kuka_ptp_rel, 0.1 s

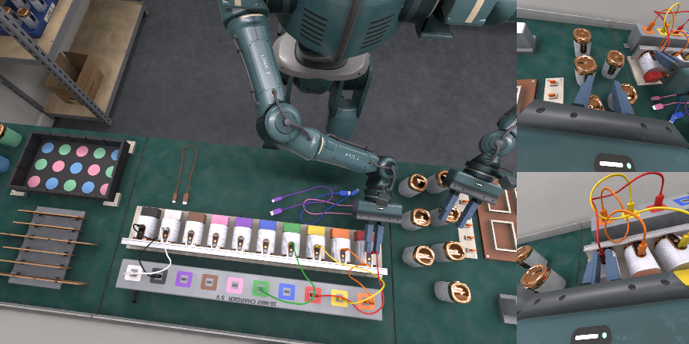R joints 61 -18 -111 61 -1 -81 -70, 525 155 80, 94 -1 -35, -1 -100 1, 11. L joints 60 88 -104 118 -34 -17 -68, 435 354 102, 80 -26 -53, -30 -95 1, 34. Torso joints 423. Base. Camera 616 -124 825, -34 -4 -94, -10 99 -1

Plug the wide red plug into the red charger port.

R: GRIP(29.7)
